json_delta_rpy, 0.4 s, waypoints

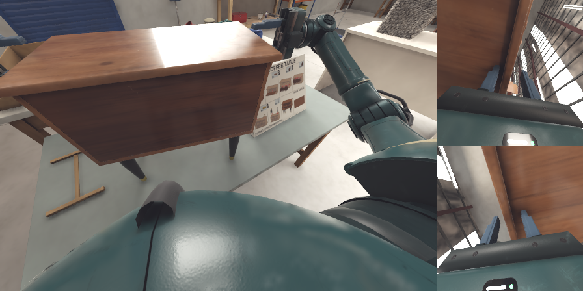R 523 -253 442, 0 100 -1, 0 -1 -100, 46. L 538 259 450, 0 -100 -1, 1 -1 100, 45. Base. Head -17 52. Camera 101 -21 580, 59 -18 -79, -29 -96 0

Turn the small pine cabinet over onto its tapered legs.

{"right": {"position": {"x": -4.0, "y": -30.2, "z": 0.0}, "rotation": {"roll": -0.1, "pitch": -0.1, "yaw": 0.0}, "grip": 0.42}, "left": {"position": {"x": -3.7, "y": 22.0, "z": 0.0}, "rotation": {"roll": -0.2, "pitch": -0.1, "yaw": -0.4}, "grip": 0.42}, "base": {"forward": 0.3, "left": 0.6, "turn_left": 0.0}, "head": {"pan": -0.1, "tilt": 0.0}}
